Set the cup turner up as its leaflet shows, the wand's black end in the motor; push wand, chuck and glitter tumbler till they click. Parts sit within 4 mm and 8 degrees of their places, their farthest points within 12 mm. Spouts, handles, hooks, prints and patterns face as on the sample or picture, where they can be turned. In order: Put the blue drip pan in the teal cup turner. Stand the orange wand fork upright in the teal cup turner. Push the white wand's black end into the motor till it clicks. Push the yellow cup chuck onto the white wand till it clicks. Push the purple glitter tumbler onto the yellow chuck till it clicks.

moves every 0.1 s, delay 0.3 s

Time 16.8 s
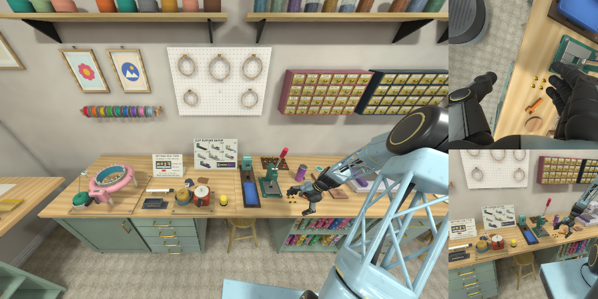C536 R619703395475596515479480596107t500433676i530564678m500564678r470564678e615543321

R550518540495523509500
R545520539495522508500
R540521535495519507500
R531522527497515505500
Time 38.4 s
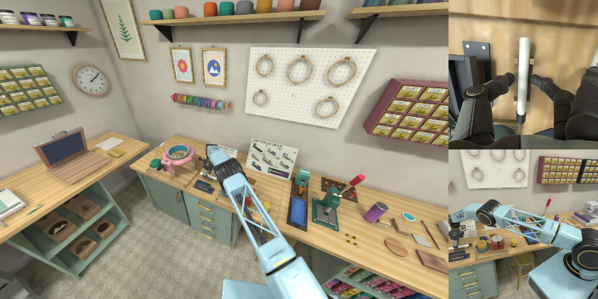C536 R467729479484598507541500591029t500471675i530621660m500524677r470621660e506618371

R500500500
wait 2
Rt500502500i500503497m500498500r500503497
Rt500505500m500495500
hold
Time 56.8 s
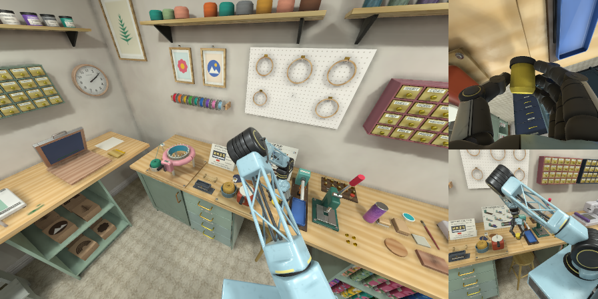C536 R588713403497596472571482432046t500464675i530529678m500533678r470526678e519577363

R525492494515490483500
R526492493516490486500
R521494494513492491500e514473488
R514497496509495494500e516480493
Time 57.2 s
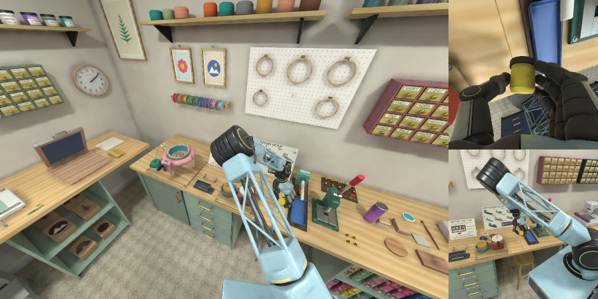C536 R598709402525596491573475437046t500464675i530529678m500533678r470526678e507570355

R509499498506497496500
R509498498506497497500
R510499496506497498500
R510498497506496498500
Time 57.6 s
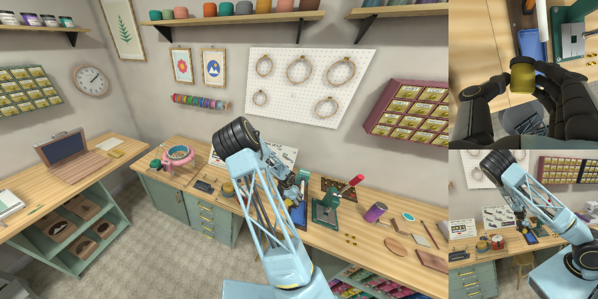C536 R606707400538592512577475441046t500464675i530529678m500533678r470526678e511560350

R509499496505497498500
R508500497504498499500
R505500498504498500500
R505498500504497500500
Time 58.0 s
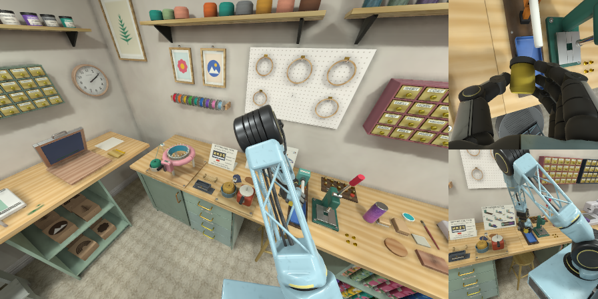C536 R610706399541589521578477442046t500464675i530529678m500533678r470526678e528549347

R506497498504497501500
R506499498504498501500
R505498500504498500500
R506499499504497500500
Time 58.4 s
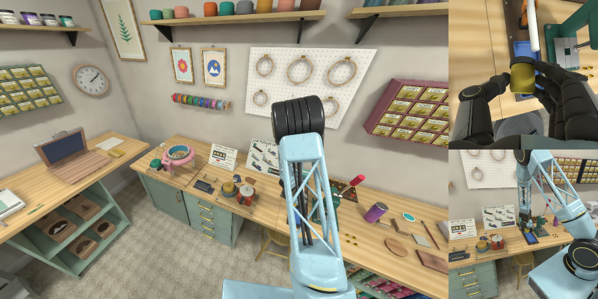C536 R613706398542586528580479444046t500464675i530529678m500533678r470526677e549541344

R505499498504497500500
R507499498505498500500
R508499499506497501500e530499492
R510500498508496501500e536500491
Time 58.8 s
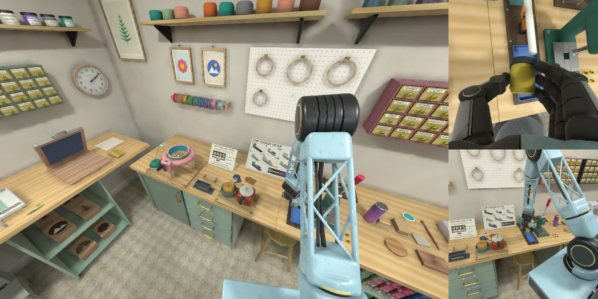C536 R615705398541585534582482445046t500464675i530529678m500533678r470526677e564538340

R512500497509495502500e540502490
R512500497509494502500e540503490
R513503496510494502500e541507492
R515508496512493502500e543515497
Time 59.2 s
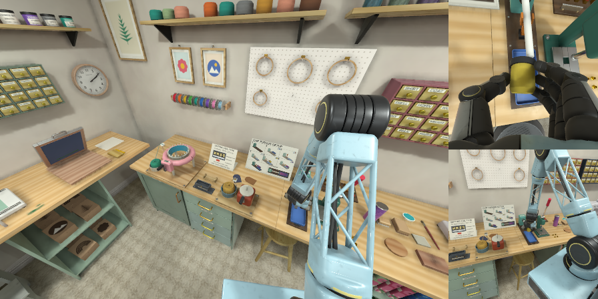C536 R619704398539582542584487448046t500464675i530529678m500533678r470526677e576538337

R514514496511494502500
R509518497507496501500
R504517498504498501500
R501512499502499500500
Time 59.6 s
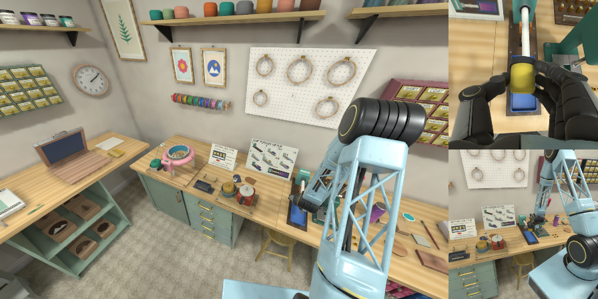C536 R624705397533575557588496454046t500464675i530529678m500533678r470526677e592540334

R501507499
R501503500
hold
hold
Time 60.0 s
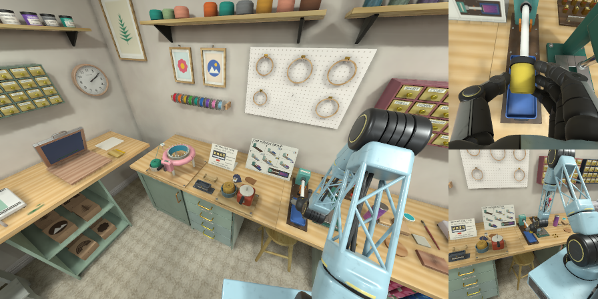C536 R626712396530571563590500457046t500464675i530529678m500533678r470526677e602548337

hold
hold
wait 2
R500502501
R501504503501500500500
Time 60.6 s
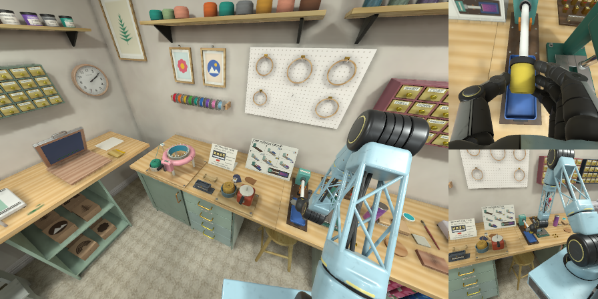C536 R626713396530571563590500457046t500464675i530529678m500533678r470526677e602549337

R503504506
R504503508501501500500
R504501509
R504500510
R506500512
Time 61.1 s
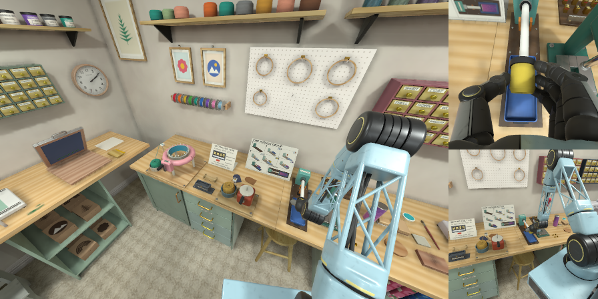C536 R627714398530571564590500457046t500464675i530529678m500533678r470526677e603550338

R506500513
R507500515
R507500514
R506500513
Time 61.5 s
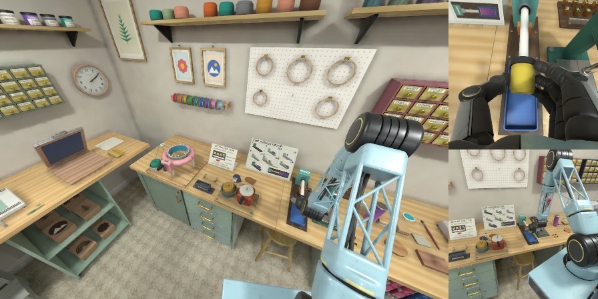C536 R629714402531570564590501456046t500464675i530529678m500533678r470526677e604551339

R505500510
R504500509
R505500511
R506500513e498502503
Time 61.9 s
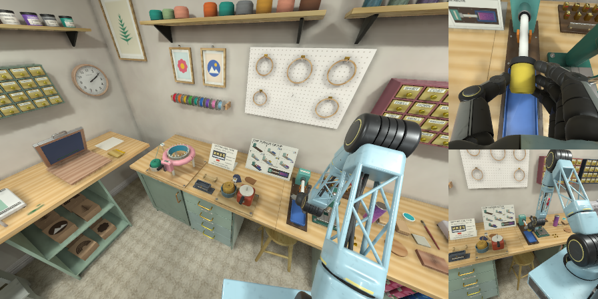C536 R632714408531570564590501456046t500464675i530529678m500533678r470526678e604552340

R506500514e498503503
Re500503503
hold
hold
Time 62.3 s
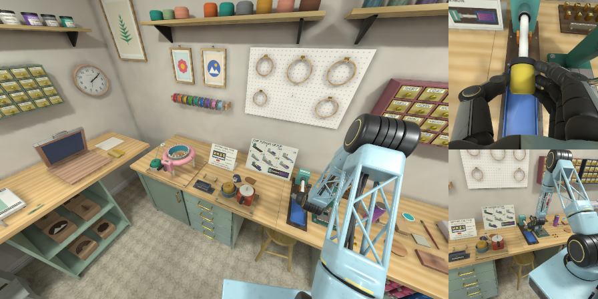C536 R632714409530571564590501456045t500464675i530529678m500533678r470526677e604553341

hold
R505500511
R504500509
R502500505
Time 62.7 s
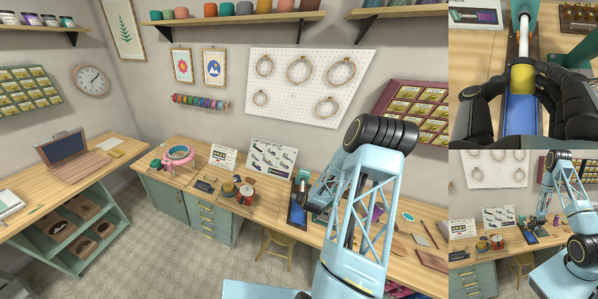C536 R632714409530571563590501456045t500464675i530529677m500533678r470526677e604553341

R501500502
R500500500
R499500498
hold
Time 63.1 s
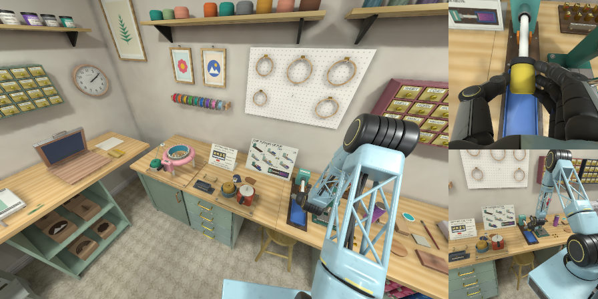C536 R632714408531570564590501456045t500464675i530529678m500533678r470526677e604552340

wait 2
Rt500515496i500492498m500492498r500492498
R500501500t500501500i500499500m500499500r500499500
Rt500499500i500501500m500501500r500501500
hold
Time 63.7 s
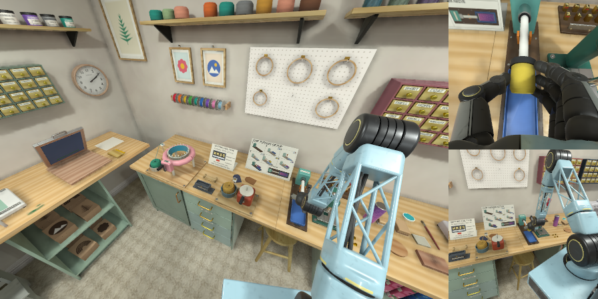C536 R632714408531570564590501456045t500464675i530529678m500533678r470526677e604553340

Rt500500499i500501500m500501500r500501500
R499500500t500499500i500501500m500501500r500501500
R498496498t500496500i500506500m500505500r500505500
R498491495t500491501i500513500m500509500r500514500
R497483491499499500500t500488501i500516500m500511500r500519500
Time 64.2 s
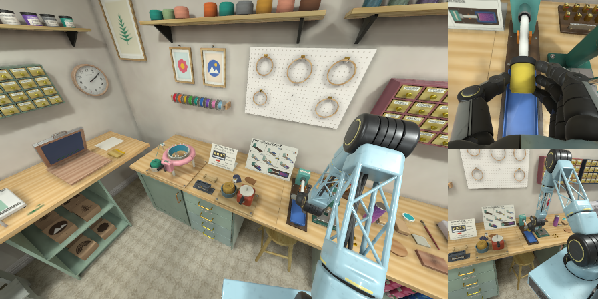C536 R632714408531570564590501456050t500462675i530531678m500535678r470528678e604553340

R495477487498498500500t500487500i500514500m500511500r500517500
R494474480495495500500t500489500i500510500m500509500r500512500
R493475473491491499500t500494500r500506500
R494480466486486499500t500498500
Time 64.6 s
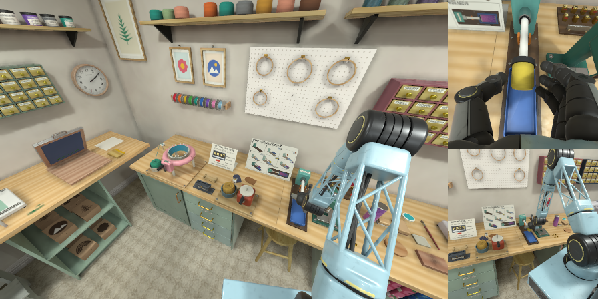C536 R631710405530571564590500457067t500453676i530544678m500544678r470543678e603549338

R494487462483482499500m500501500
R495493464484482500500
R496495469487483501500e511486469
R496496473488484501500
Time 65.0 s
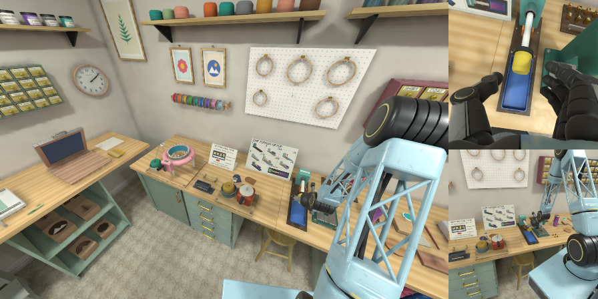C536 R628701393522579557596493471081t500446676i530551678m500551678r470551678e599536325

R497497476490486501500
R498498480492489502500
R499498483493490502500
R498498485494490502500
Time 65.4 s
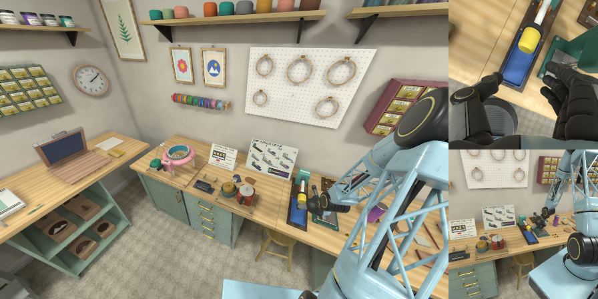C536 R625698380510589545599490496081t500446676i530551678m500551678r470551678e602529312

R498498485494490501500
R499498484495490501500
R500498483495489501500
R502499481496488502500e530508467
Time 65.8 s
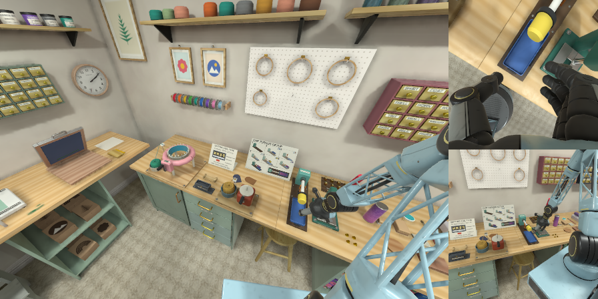C536 R624698373503593538599492512081t500446676i530551678m500551678r470551678e611529300

R503499481496487501500e527508469
R502498482496487501500e522507471
R509498478497484499500e519506470
R519498473500478496500e517505465
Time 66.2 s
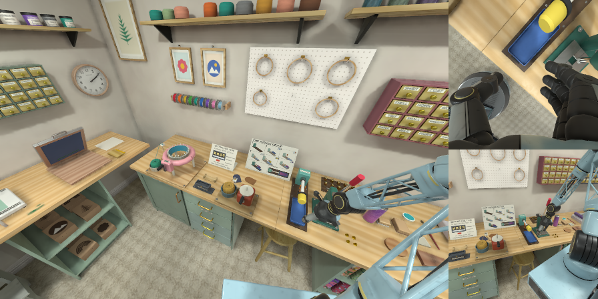C536 R625697366496595531596494528081t500446676i530551678m500551678r470551678e621530288

R528498469502473493500e516505460
R533499470504473491500e516506458
R535499472506474489500
R540500475507473487500
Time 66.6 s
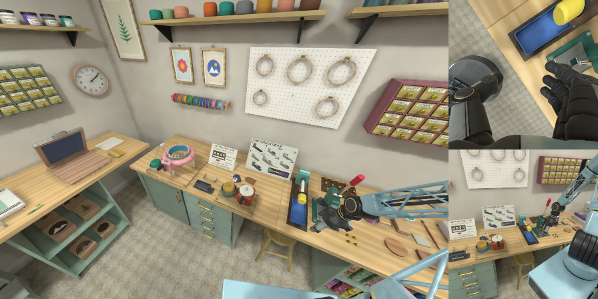C536 R630696355493596528584491553081t500446676i530551678m500551678r470551678e629532276

R547501476507470484500
R553504483507470480500e510509472
R555506493508471477500e503503498
R550507502507475477500
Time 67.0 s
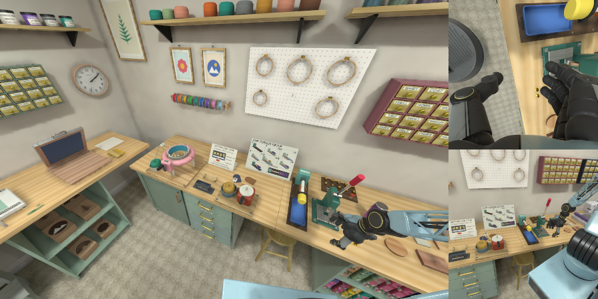C536 R646695344497594533554473580081t500446676i530551678m500551678r470551678e635535257

R541506506505482481500
R532505507504487484500e490492546
R529504508503489485500e492495544
R532504509503488484500e497500539
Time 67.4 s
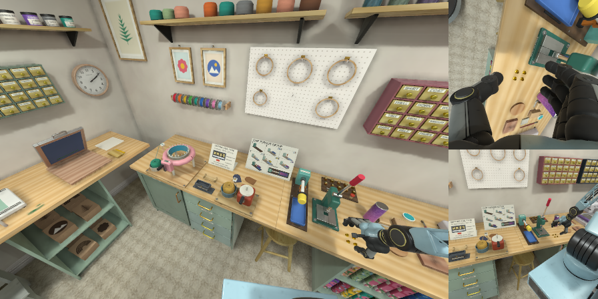C536 R668698342510589544509455589081t500446676i530551678m500551678r470551678e639539252

R539506512502486481500e503507537
R545509514502483478500e507513540
R550512519501481475500e510520544
R553513523500480473500e513526545
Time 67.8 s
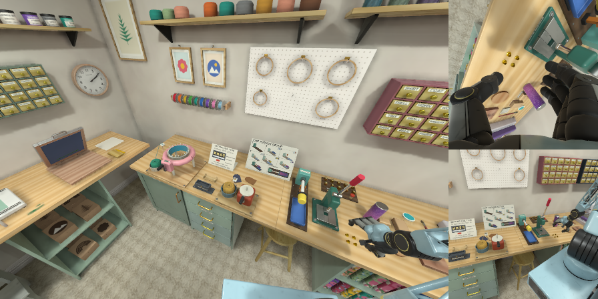C536 R681700345520583551482452586081t500446676i530551678m500551678r470551678e638538266

R555515527499480472500
R555515528498480472500
R552515529497482474500
R549514529497485476500
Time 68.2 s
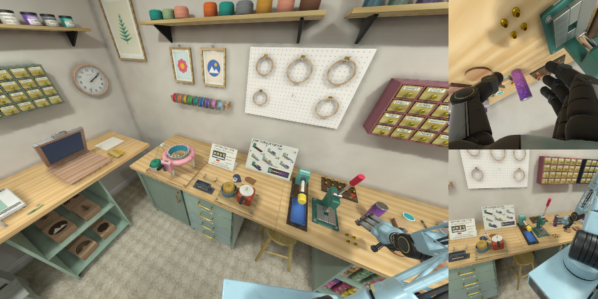C536 R703705353532574560444464574081t500446676i530551678m500551678r470551678e643546280

R540512527498489481500
R529509524498493487500
R518505517499497493500
R509502512500499496500
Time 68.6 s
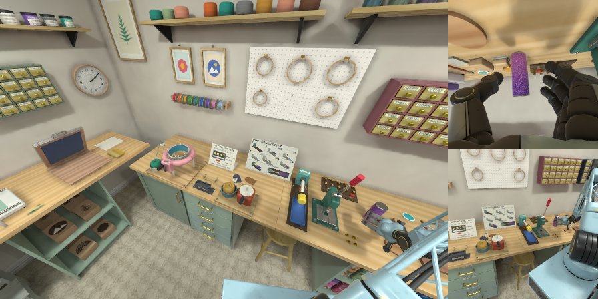C536 R724711365540563566418492557081t500446676i530551678m500551678r470551678e650561295

R503502505
hold
hold
R500499501
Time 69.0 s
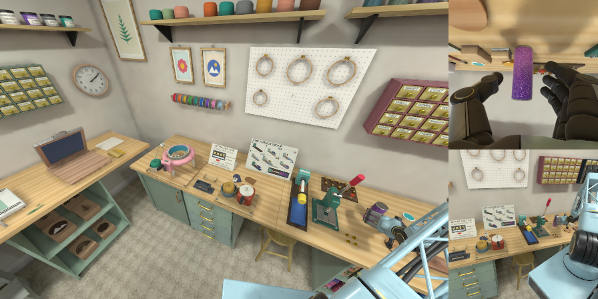C536 R731713371542560568415500553081t500446676i530551678m500551678r470551678e653569302

hold
R501500503t500503500i500497500m500497500r500497500
R503501507i500499500m500499500r500499500e503504499
R507503513501501501500t500511499i500494500m500494500r500494500
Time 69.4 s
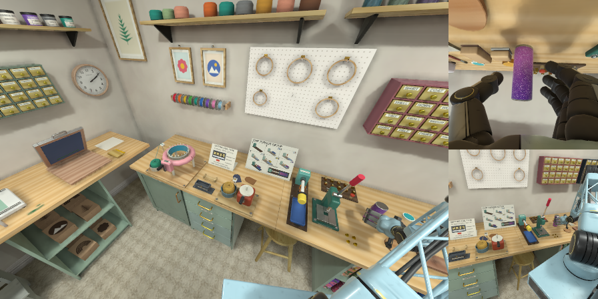C536 R731713371543560567415501553081t500446676i530551678m500551678r470551678e652569303

R512505519t500502500i500498500m500498500r500498500
R514506523t500504500i500497500m500497500r500497500
R514507525t500499500
R513505520
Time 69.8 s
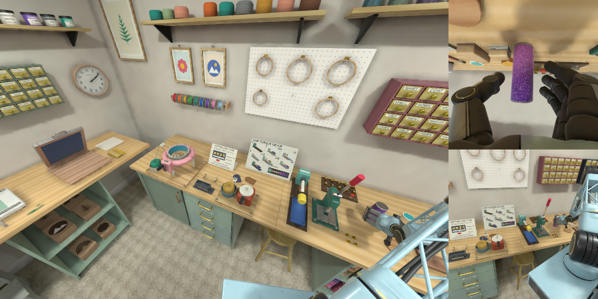C536 R733714375543560568416499554073t500452676i530548678m500548678r470548678e653571303

R509504514t500499500
R505502508
hold
hold
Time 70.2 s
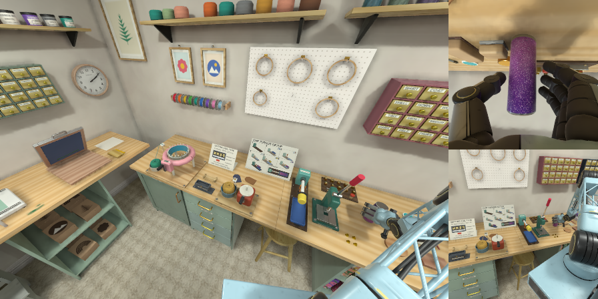C536 R739717384543560568416499554071t500452676i530546678m500547678r470547678e655577306

hold
hold
hold
Rt500503500i500497500m500497500r500497500
Rt500505500i500495500m500495500r500495500
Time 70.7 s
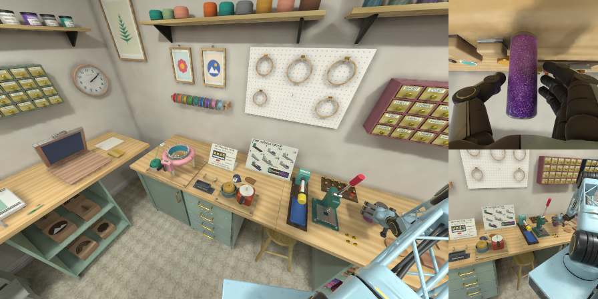C536 R740717386543560568416499554071t500452676i530546678m500547678r470547678e656579307

Ri500495500m500495500r500495500
Rt500505500i500495500m500495500r500495500
Rt500505500i500495500m500495500r500495500
Rt500505500i500495500m500495500r500495500
Rt500501500i500495500m500495500r500495500
Rt500499500i500495500m500499500r500495500
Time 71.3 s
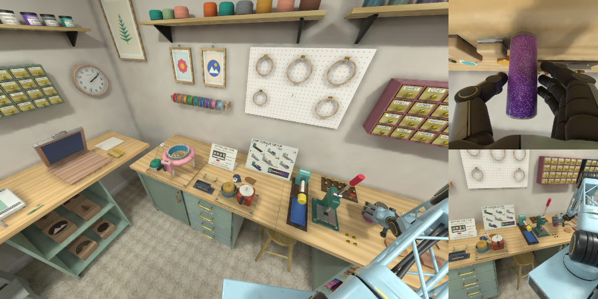C536 R740717386543560568416499554061t500457676i530541678m500541678r470541678e656579307

Ri500495500r500495500
Ri500495500r500495500
Ri500495500r500495500
Ri500501500r500495500
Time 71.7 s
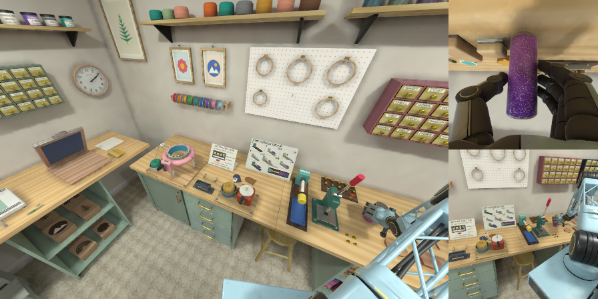C536 R740717386543560568416499554058t500457676i530535678m500538678r470536678e656579307

Ri500501500r500494500
Rt500510499i500495499m500495499r500496499
Rt500521495i500488497m500489498r500491497
Rt500531491i500483496m500484496r500486495
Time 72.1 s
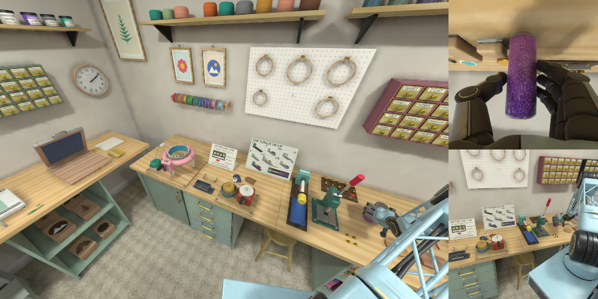C536 R740717386543560568416499554059t500456676i530533678m500538678r470531679e656579307

Rr500485495
Rt500530491i500483495m500484496r500484495
Ri500483496
hold
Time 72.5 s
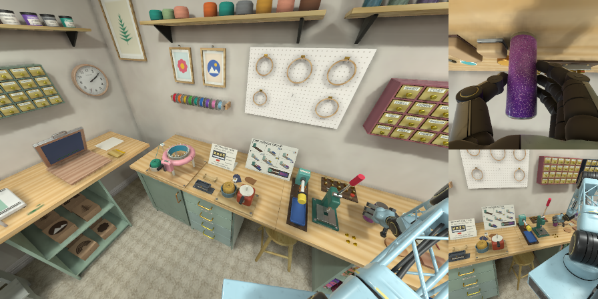C536 R740717386543560568416499554053t500459675i530532678m500536678r470530678e656579307

hold
R500496500
R499491499500500501500
R495483497502503503500
R490478493504506507500
R480477488507511514500
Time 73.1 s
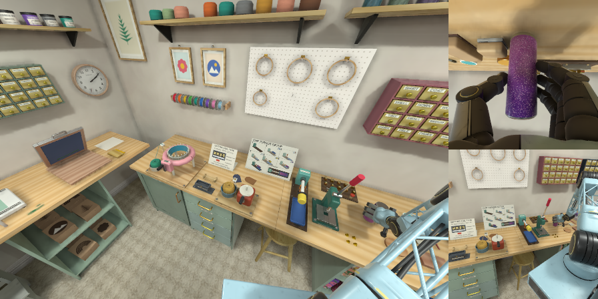C536 R740716386543560568416499554053t500459675i530532678m500536678r470530678e655578307

R471480481509517521500
R464483476512522526500e496469462
R459486474514525530500e498472457
R457490471514526531500e498476457
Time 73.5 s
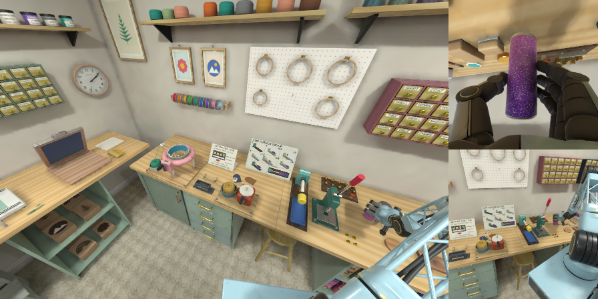C536 R734708382542561567424483563053t500459675i530532678m500536678r470530678e653570302

R456492471513526531500
R456495471513527531500
R457498470512528532500
R457501469511528532500
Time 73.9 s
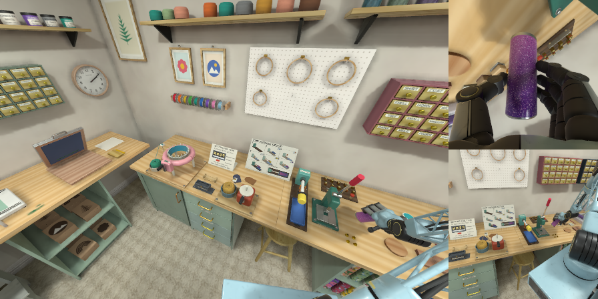C536 R717703371539566564465446577053t500459675i530532678m500536678r470530678e651558287

R458502469510528531500
R457504471509529531500
R457505474508529531500
R455506481506529530500
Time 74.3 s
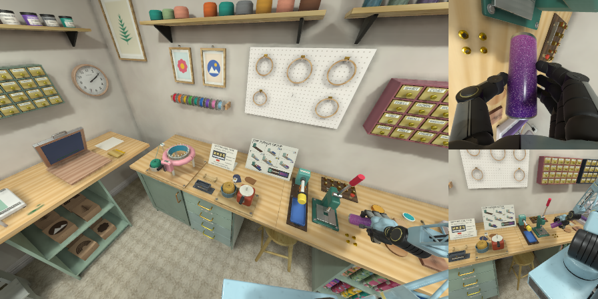C536 R699702358534571561524431568053t500459675i530532678m500536678r470530678e649551271

R454508488505530529500
R453511496503531529500
R453513502502531529500
R452514505500530528500
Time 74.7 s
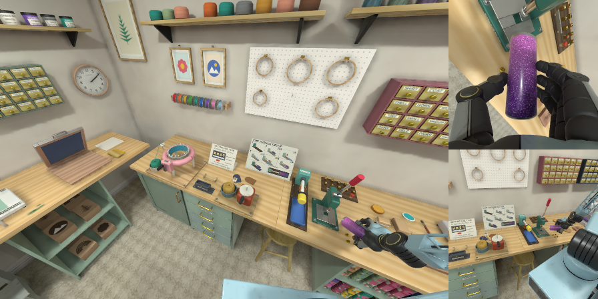C536 R681705348527579556575447539053t500459675i530532678m500536678r470530678e648548260

R452513508500530526500
R452509513500527521500
R452504519501523516500
R452497527503517509500
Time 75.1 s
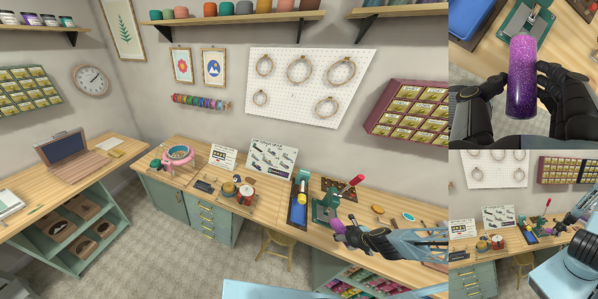C536 R661710349517586548598482497053t500459675i530532678m500536678r470530678e646547264

R453491535505512502500
R453488540507508497500
R454488542508506495500e499511535
R460492539508505496500e502517535
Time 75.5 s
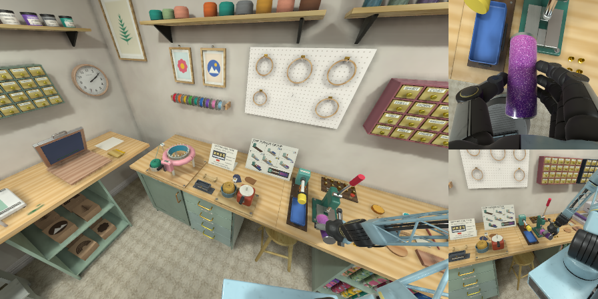C536 R641711358514587546594502466053t500459675i530532678m500536678r470530678e645547275

R467499532507504497500
R477508522505502497500
R486513513503501498500
R494512505
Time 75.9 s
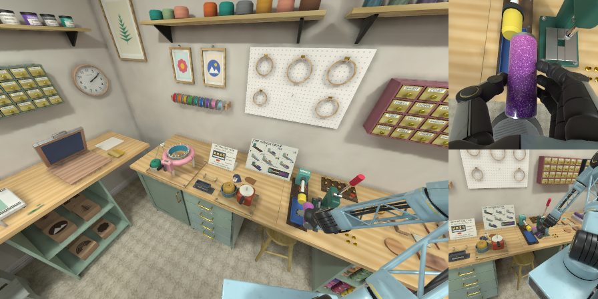C536 R624707375524581553591501458053t500459675i530532678m500536678r470530678e644550290

R499509501501500500500
R500505500
hold
R500500500
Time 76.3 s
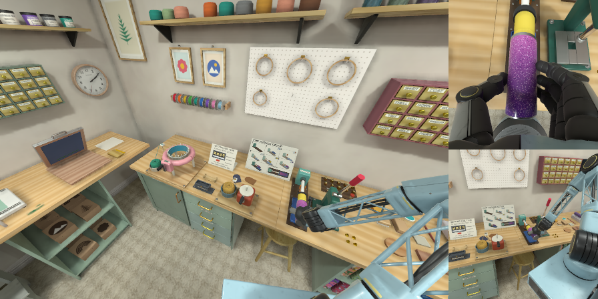C536 R618712379526579556590501456053t500459675i530532678m500536678r470530678e646559300

hold
hold
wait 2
R501501502
R502502504500501500500
